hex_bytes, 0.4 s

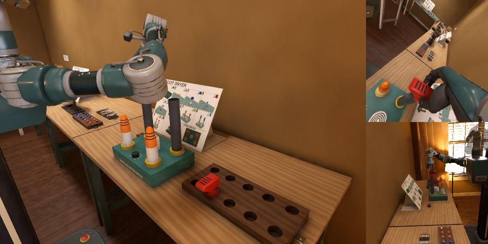R -180 163 901, 0 100 1, -68 -1 74, 36, tips 15 21 124, 24 71 125, 6 71 126, -10 42 56, -22 41 51. Base. Camera 498, -2 37 93, 100 5 0

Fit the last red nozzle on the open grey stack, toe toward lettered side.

8A36C65F380080080069380078F80080187D8008008978028017D68417FA7EF838800800800
